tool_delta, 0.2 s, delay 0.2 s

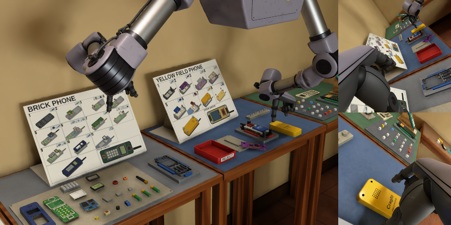R 473 695 1703, 0 100 0, 79 0 61, 58, tips 15 -4 124, 25 96 127, 5 43 74, -11 40 66, -27 37 59. L -176 474 1341, 14 99 11, -64 17 -75, 96, tips 15 12 123, 26 -105 124, 5 -106 125, -16 -106 122, -40 -102 103. Base. Camera 767, -1 36 93, 100 3 0

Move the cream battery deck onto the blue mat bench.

R532432509501505509482t500513492i500491494m500500500r500500499l500500500 L500500500t500500500m500500500
